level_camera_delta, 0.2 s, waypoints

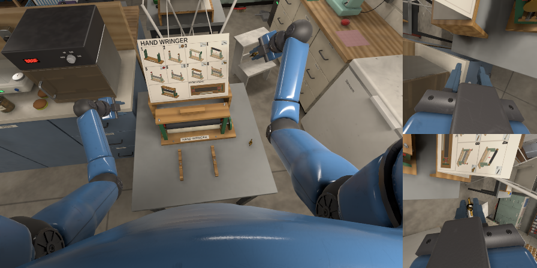R 229 522 671, -35 77 54, -40 -64 65, 17. L -389 726 534, 18 79 59, 15 57 -81, 39. Base. Head -7 62. Camera 930, 0 88 48, 100 0 0

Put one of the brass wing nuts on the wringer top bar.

R501501502500500500494 L501500501500500500500 B481514500
